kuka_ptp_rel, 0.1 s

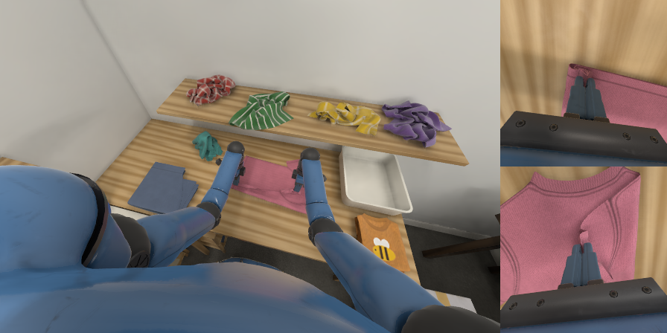R joints -10 28 66 2 -105 -74, 556 -119 826, -18 0 -98, -98 9 18, 5. L joints -2 22 73 0 -107 -94, 524 201 812, -21 0 -98, 97 -10 -21, 5. Torso joints 695. Base. Camera 100 17 1610, 56 14 -82, 24 -97 0

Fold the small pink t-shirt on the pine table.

R: PTP_REL {A1 0.34, A2 2.07, A3 -5.03, A4 0.31, A5 1.68, A6 -0.42}
R: GRIP(5.8)
L: PTP_REL {A1 -0.09, A2 0.62, A3 -1.37, A4 -0.03, A5 0.10, A6 0.09}
L: GRIP(4.0)
